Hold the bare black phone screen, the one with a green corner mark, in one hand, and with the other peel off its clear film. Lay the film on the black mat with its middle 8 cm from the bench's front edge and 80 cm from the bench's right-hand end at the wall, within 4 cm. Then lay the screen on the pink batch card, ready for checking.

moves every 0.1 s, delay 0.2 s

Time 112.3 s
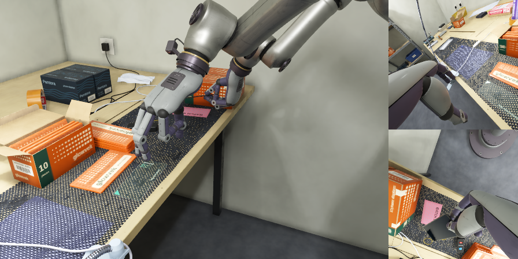C527 R509592496422539550533592479000t518543636i523558637m505554637r489528571 L481577393495600505564500577088t516501637i527396638m506396638r489470588

R497501534499484496500
R498508533499484496500
R500514531500485497500
R501517521500489498500
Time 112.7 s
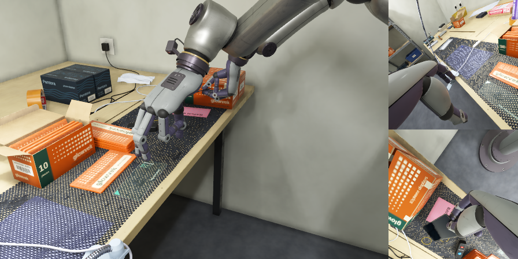C527 R507592510415545529542590486000t518543636i523558637m505554637r489528571 L481577393494600505564500577088t516501637i527396638m506396638r489470588

R503518511500494499500
R505518504501497500500
R506517499
R505514497500500500500
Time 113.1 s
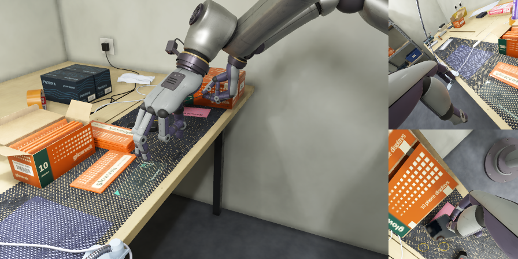C527 R508600517413547516546588491000t518543636i523558637m505554637r489528571 L481577393494600505564500577088t516501637i527396638m505396638r489470588

R504514498
R504513499
R503512499t500534482i498481490m500483489
R502510499
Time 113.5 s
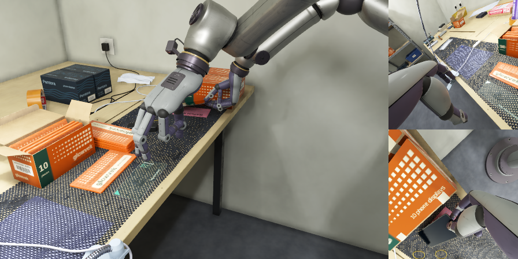C527 R510606516413546516546589492000t517544636i523558637m506554638r489528571 L481577393495600505564500577088t516501637i527396638m505396638r489470588

R501509499
R501507500
R501506500
hold
